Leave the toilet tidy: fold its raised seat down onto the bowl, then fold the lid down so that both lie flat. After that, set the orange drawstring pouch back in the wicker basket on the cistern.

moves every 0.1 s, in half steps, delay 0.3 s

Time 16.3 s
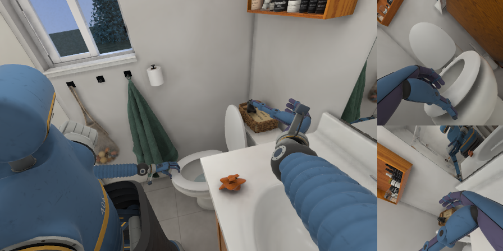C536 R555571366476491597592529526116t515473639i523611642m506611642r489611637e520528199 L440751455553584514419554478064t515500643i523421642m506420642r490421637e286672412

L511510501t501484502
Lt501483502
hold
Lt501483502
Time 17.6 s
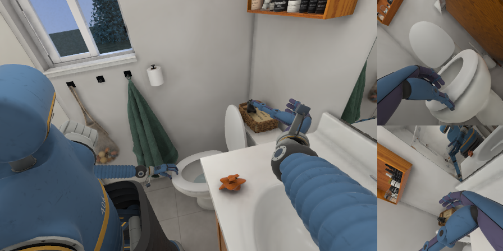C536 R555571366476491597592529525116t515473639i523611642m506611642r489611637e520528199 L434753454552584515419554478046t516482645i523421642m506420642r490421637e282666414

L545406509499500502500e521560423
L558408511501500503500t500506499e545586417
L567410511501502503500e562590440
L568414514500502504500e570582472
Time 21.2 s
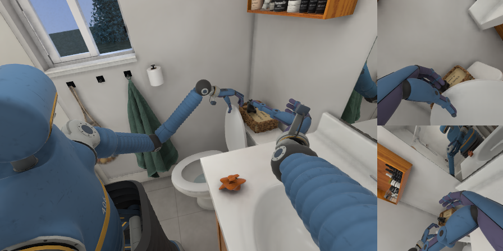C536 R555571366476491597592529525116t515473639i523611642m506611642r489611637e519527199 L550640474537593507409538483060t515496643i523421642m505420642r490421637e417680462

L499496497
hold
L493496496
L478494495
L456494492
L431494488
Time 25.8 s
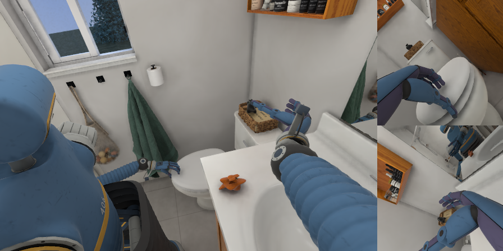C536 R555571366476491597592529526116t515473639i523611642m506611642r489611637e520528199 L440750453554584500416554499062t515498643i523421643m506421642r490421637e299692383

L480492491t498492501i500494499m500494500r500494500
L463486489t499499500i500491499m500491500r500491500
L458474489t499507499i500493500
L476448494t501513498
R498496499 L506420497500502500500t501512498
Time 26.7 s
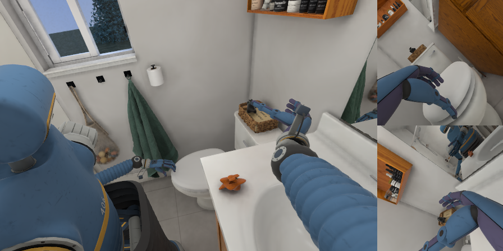C536 R555571366476490597592529526116t515473639i523611642m506611642r489611637e520528199 L434737451554584500416554500076t515503642i523412642m506412642r490411637e290684384

L570416479504512500500
R496496498 L570416481504512502500
L570416481504512502500e550520572
L569416478504512500500e557524567
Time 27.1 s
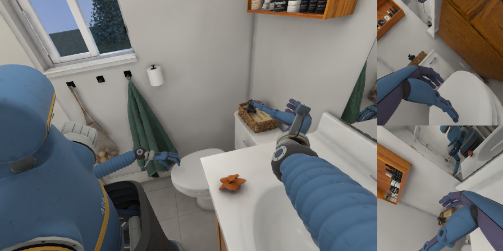C536 R555571366476491597592529526116t515473639i523611642m506611642r489611637e520528199 L447719448553585499415553508078t515504642i523412642m506412642r490411637e293684399

L569416478504512500500e564524571
L570416481505512503500e574524578
R498496499 L570414481505512503500
L568414480504512500500
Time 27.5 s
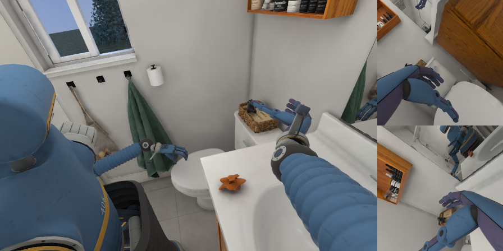C536 R555571366476491597592529526116t515473639i523611642m506611642r489611637e520528199 L462702443551586497416551517078t515504642i523412642m506412642r490411637e304688415

L569416478504512500500
L567416477504512502500e599506585
L565414472505512503500e605500584
L563414468506514501500e606492585
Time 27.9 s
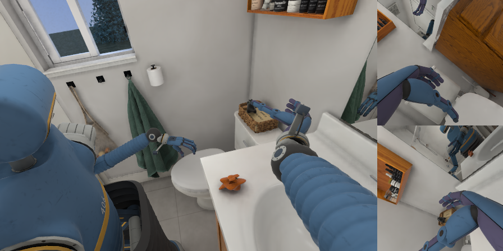C536 R555571366476491597592529526116t515473639i523611642m506611642r489611637e520528199 L477685439550587496417549526078t515504642i523412642m506412642r490411637e322691433

L561414463506514501500e610484582
L560416457504516502500e615480578
L556416451505516503500e619474571
L552418446505516503500e622472564
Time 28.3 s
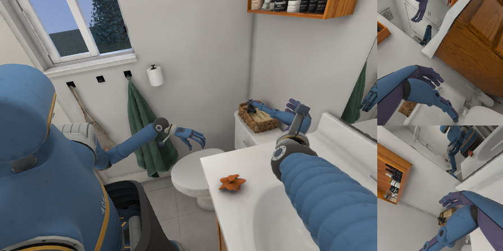C536 R555571366476491597592529526116t515473639i523611642m506611642r489611637e520528199 L491668434547588495419546536078t515504642i523412642m506412642r490411637e344690451

L548418440506518501500e624470556
L544422435506518501500e627470546
L538424430507518504500e630470534
L532426424507520504500e632470521
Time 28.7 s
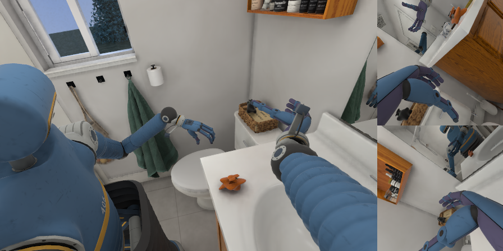C536 R555571366476491597592529526116t515473639i523611642m506611642r489611637e520527199 L503651423544589494422542547078t515504642i523412642m506412642r490411637e370683465

L529428418507520504500e633470510
L522434412505520503500e632472501
L517436409508520502500e629470492
L512440406507520504500
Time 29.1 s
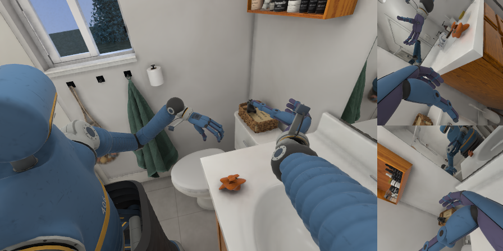C536 R555571366476491597592529526116t515473639i523611642m506611642r489611637e520527199 L510636408541591493428537559078t515504642i523412642m506412642r490411637e398676471

L508442405507520504500
L502448403507522504500
L497452401507522504500e615470460
L493456399505520503500e613472452
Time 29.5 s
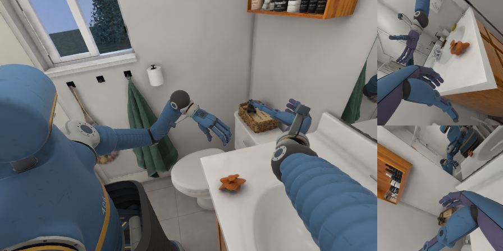C536 R555571366476490597592529526116t515473639i523611642m506611642r489611637e519527199 L514624389537593493437531571078t515504642i523412642m506412642r490411637e425669469

L490460397505520503500e607468449
L488462400507518504500e601466448
L488464409507518504500e590466446
L486470420505516503500
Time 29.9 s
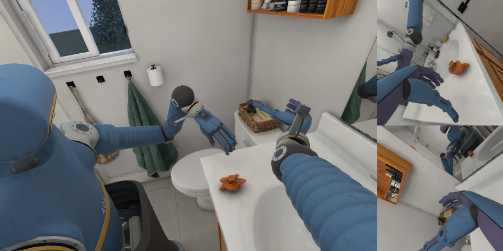C536 R555572366476490597592529526116t515473639i523611642m506611642r489611637e519527199 L514615368534594493447525581078t515504642i523412642m506412642r490411637e450661460

L489478440504512502500
L492482459502508501500
L494490481
hold
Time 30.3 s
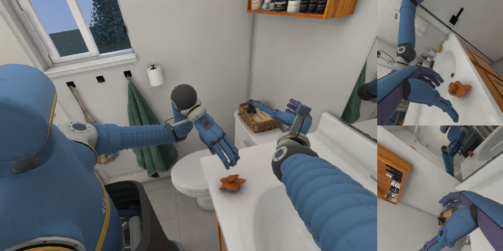C536 R555572366476490597592529526116t515473639i523611642m506611642r489611637e519527199 L511609349530595494457519588078t515504642i523412642m506412642r490411637e467653450

hold
hold
hold
L498498504
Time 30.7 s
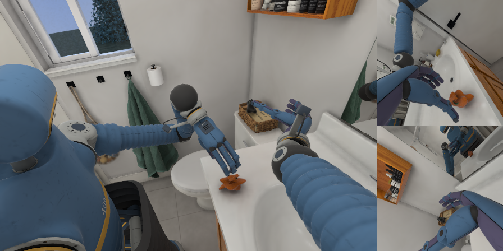C536 R555571366476490597592529526116t515473639i523611642m506611642r489611637e519527199 L511608345530595494459519589078t515504642i523412642m506412642r490411637e469652448

hold
hold
L496498503
hold
hold
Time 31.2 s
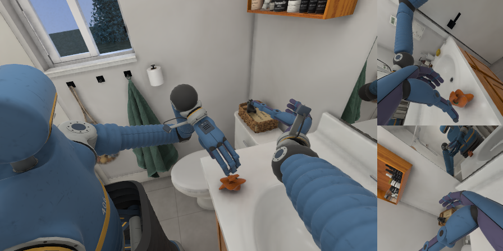C536 R555571366476490597592529526116t515473639i523611642m506611642r489611637e519527199 L511608346530595494459519589078t515504642i523412642m506412642r490411637e469652448

L502508496
L507522492
L512538486
L516546483
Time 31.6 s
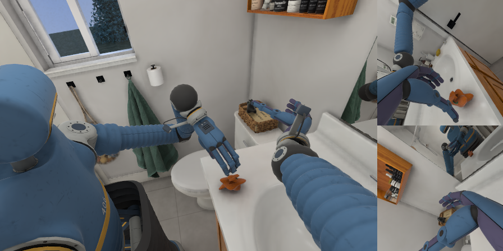C536 R555571366476490597592529526116t515473639i523611642m506611642r489611637e519527199 L511609346530595494459519589078t515504642i523412642m506412642r490411637e468653448

L517550486
L515550490e472544489
L513546493
L512542495
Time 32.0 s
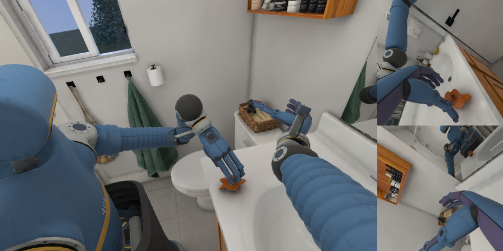C536 R555571366476490597592529526116t515473639i523611642m506611642r489611637e519527199 L515618343529595494459519589078t515504642i523412642m506412642r490411637e465659447

L508534498
L505524498
L502512501
hold
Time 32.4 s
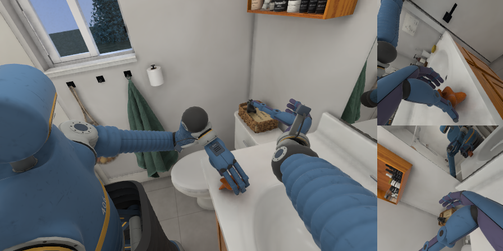C536 R555571366476490597592529526116t515473639i523611642m506611642r489611637e519527199 L517628341530595494459519589078t515504642i523412642m506412642r490411637e460666445

Lt500501500
hold
hold
Lt500496500i500504500m500503500r500503500
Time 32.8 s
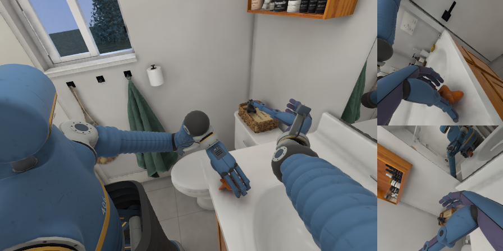C536 R555571366476490597592529526116t515473639i523611642m506611642r489611637e519527199 L518630341530595494459519589078t515505642i523412642m506412642r490411637e459667446

Lt500493501i500507500m500507500r500507500
Lt500490502i500510500m500510500r500510500
Lt500490501i500511500m500511500r500511500
Lt500489501i500511500m500511500r500511500
Lt500488501i500511500m500511500r500511500
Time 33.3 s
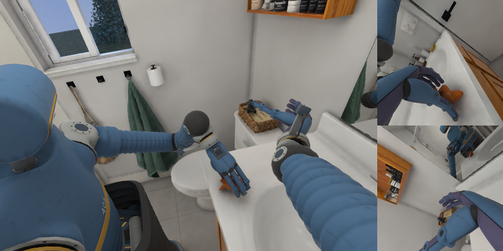C536 R555571366476490597592529526116t515473639i523611642m506611642r489611637e519527199 L518630341530595494459519589068t515500643i523417642m506417642r490416637e459667446

Lt500488501i500511500m500511500r500511500
Lt500488500i500512500m500512500r500511500
Lt500488500i500512500m500512500r500512500
Lt499502500i499512500m500512500r500512499
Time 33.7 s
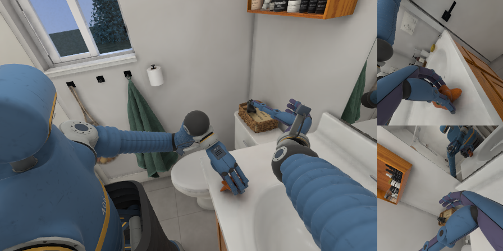C536 R555571366476490597592529526116t515473639i523611642m506611642r489611637e519527199 L518630341530595494459519589043t515488644i523430642m506430642r490429638e459667446

Lt500485501i498510497m499505498r500507499
Lt501467498i497516493m499508496r500505499
Lt502450494i497520490m499509495
Lt502457493m500510495
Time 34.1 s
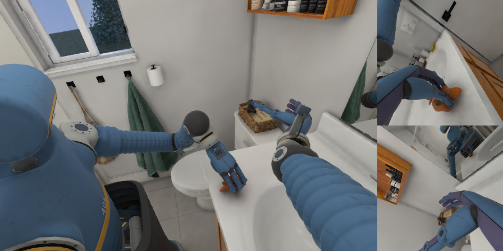C536 R555571366476490597592529526116t515473639i523611642m506611642r489611637e519527199 L518630341530595494459519589026t516483644i523442643m506443643r489442638e459667446

L499488502t502460492i497521491m500512495r500505499
L499470502r500506499
L502450505t503462491
L504436514i497522490r501507497
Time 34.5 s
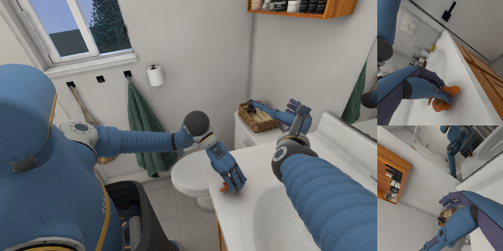C536 R555571366476490597592529526116t515473639i523611642m506611642r489611637e519527199 L518630341530595494459519589010t515468646i523444642m506443642r489443638e459667445

L506436519t502464492m500513495r501507497
L506448519t502466493i497522490
L506468515t502471495i497520492m500512496r500505498
Lt501475496i497518493m499511496r500504498
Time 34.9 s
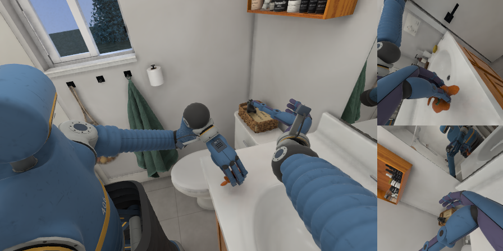C536 R555571366476490597592529526116t515473639i523611642m506611642r489611637e519527199 L519619343530595494459519589009t516467645i523443643m506443642r489446638e465659446

L498494504t501478497i497516494m499510496
Lt500481497i497515494m499509496r500503499
L497496501t500483498i498514495m500508497
Lt500484499i499513495m500507497
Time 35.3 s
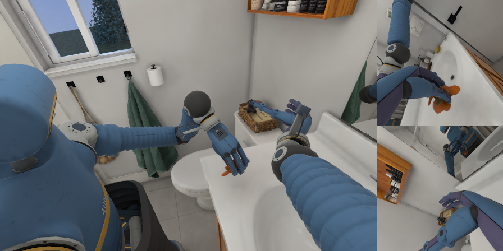C536 R555571366476490597592529526116t515473639i523611642m506611642r489611637e519527199 L520614345530595494459519589010t516469645i523443643m506444643r489447638e467656447

Lt500485499i499512496
Lt500486499i498511496
hold
L503498511500498500500t499486499e493510501
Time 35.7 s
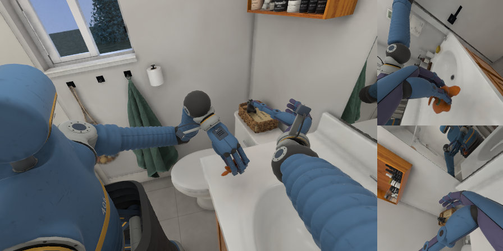C536 R555571366476490597592529526116t515473639i523611642m506611642r489611637e519527199 L520614345530595494459519589013t516472644i524444643m506444643r489446638e467656447

L511498526500492500500m500506498
L523498546498486499500
L533498565498480499500t499485500
L541500579498476499500t499485499
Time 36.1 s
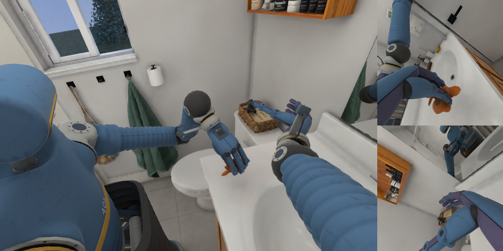C536 R555571366476490597592529526116t515473639i523611642m506611642r489611637e519527199 L521614346530595494458519589013t516472644i523443643m506444643r489447638e466657447

L547500589501474498500
L550500593501472498500t500480499i498513495m500507497
L550500593498472499500t500479499e466502529
L550500593498472499500e469504524
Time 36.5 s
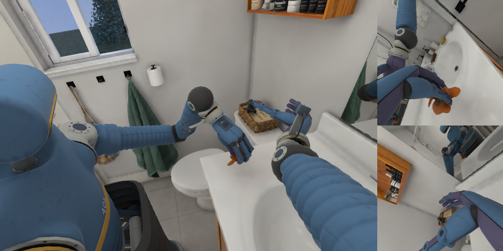C536 R555571366476490597592529526116t515473639i523611642m506611642r489611637e519527199 L529615361531595497445520581014t516473644i523444643m506445643r489447638e459656455

L550500593501472498500
L550498593501472498500t500479498i498513495
L549500590499472497500
L551502591499470497500
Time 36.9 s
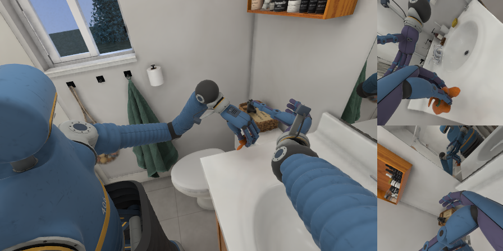C536 R555571366476490597592529526116t515473639i523611642m506611642r489611637e519527199 L540616380531595503430520568013t516472645i523444643m506445643r489447638e453655461

L550500593501470498500
L550498593500472500500
L551498591498472499500t500480498
L551500591499472497500
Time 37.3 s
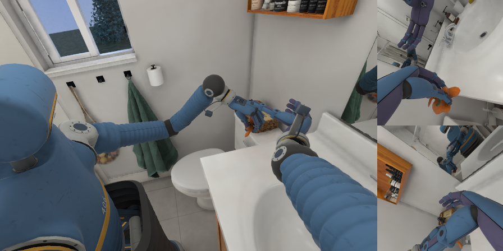C536 R555571366476490597592529526116t515473639i523611642m506611642r489611637e519527199 L551616400530595509417521552013t516472645i523444643m506445643r489447638e449654466

L549500590501472498500
L549500590501472498500t500481499i498512495
L552500589501472498500t500482499
L552500589501472498500
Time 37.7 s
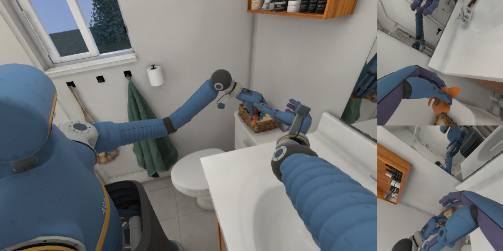C536 R555571366476490597592529526116t515473639i523611642m506611642r489611637e519527199 L562617420528595514409522534013t516472645i523444643m506445643r489447638e448651468

L551498591499472497500t500481498
L551498591499472497500t500480498
L551500591501472498500
L552502589501472498500t500481499
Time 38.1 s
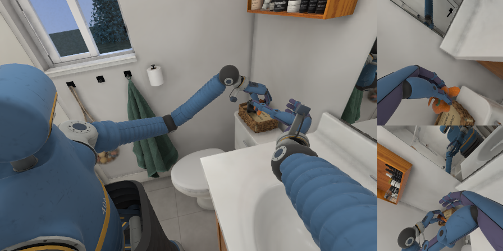C536 R555571366476490597592529526116t515473639i523611642m506611642r489611637e519527199 L574618440525595519404522515013t516472645i523444643m506445643r489447638e449648469

L551508587501472498500t500483499i499511496
L546524579501476498500t500484499m500506497
L538544568501482498500
L527566551501488498500t499485499i498510496
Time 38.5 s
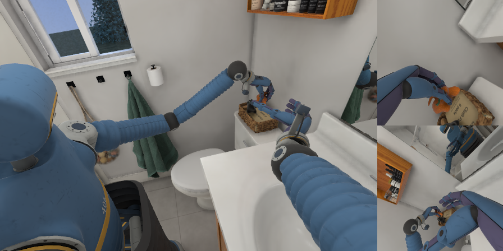C536 R555571366476490597592529526116t515473639i523611642m506611642r489611637e519527199 L584619460521595522403523494013t516472644i523444643m506445643r489447638e454644468

L518578535t499486499
L511582522501498498500
L507582517
L503572511
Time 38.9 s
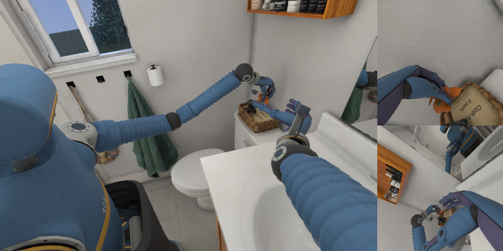C536 R555571366476491597592529526116t515473639i523611642m506611642r489611637e519527199 L592630473518595524404523483013t516473644i524444643m506445643r489447638e453647466

L502560505
L501544503
L500534500
L498518499
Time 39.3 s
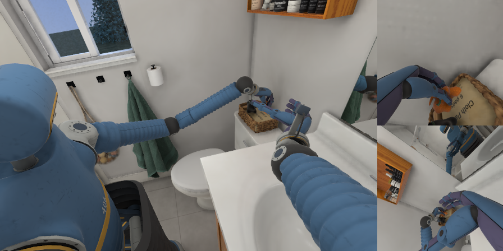C536 R555571366476491597592529526116t515473639i523611642m506611642r489611637e519527199 L594647477519595525404523482013t516473644i524444643m506445643r489447638e450654465

hold
hold
hold
hold
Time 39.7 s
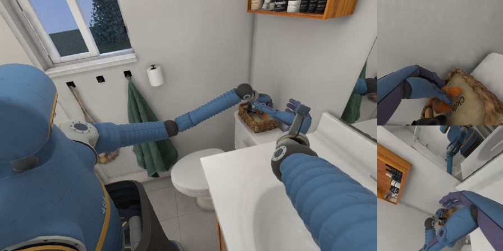C536 R555571366476491597592529526116t515473639i523611642m506611642r489611637e519527199 L594654477519595525404524482013t516473644i524444643m506445643r489447638e448656464

hold
L499496497
hold
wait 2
Lt499491500i499505497m500501498r500498500
